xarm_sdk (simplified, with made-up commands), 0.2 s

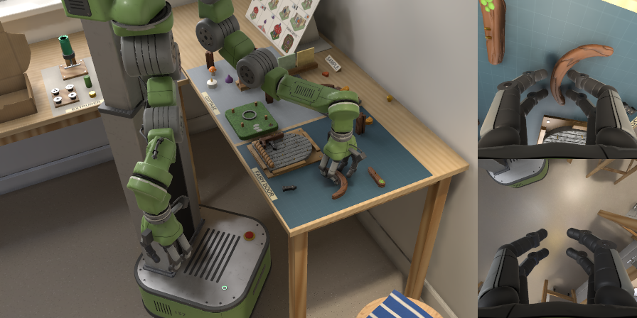R 208 -478 888, 0 0 -100, 97 -24 0, 29, tips 18 -22 146, 18 23 147, -18 23 146, -18 -23 146. L 496 32 774, 0 0 -100, -55 -84 0, 31, tips 18 23 146, 18 -23 146, -18 -23 146, -18 23 146. Base. Camera 726 -1140 1915, -32 67 -67, 93 37 -7
right.set_servo_cartesian([208.3, -477.9, 887.6, 179.9, 0.0, 75.9])
right.set_gripper_position(198)
right.move_thumb(18.4, -22.5, 146.1)
right.move_index(18.4, 22.9, 146.5)
right.move_middle(-18.4, 22.6, 146.1)
right.move_ring(-18.4, -23.1, 146.2)
left.set_servo_cartesian([495.6, 32.5, 774.5, -179.9, 0.1, -33.1])
left.set_gripper_position(207)
left.move_thumb(18.4, 23.3, 146.5)
left.move_index(18.4, -23.4, 146.3)
left.move_middle(-18.4, -23.2, 146.1)
left.move_ring(-18.4, 22.9, 146.1)
base.move(0.0, 0.0, 0.0)

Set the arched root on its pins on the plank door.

right.set_servo_cartesian([208.5, -478.0, 887.5, 179.9, 0.1, 75.9])
right.set_gripper_position(199)
right.move_thumb(18.4, -22.2, 146.1)
right.move_index(18.4, 23.0, 146.5)
right.move_middle(-18.4, 21.9, 146.1)
right.move_ring(-18.4, -23.1, 146.1)
left.set_servo_cartesian([495.2, 32.4, 773.0, -180.0, 0.3, -33.2])
left.set_gripper_position(121)
left.move_thumb(18.4, 18.3, 146.5)
left.move_index(18.4, -18.4, 146.3)
left.move_middle(-18.4, -18.7, 146.1)
left.move_ring(-18.4, 18.4, 146.1)
base.move(0.1, 0.0, 0.0)
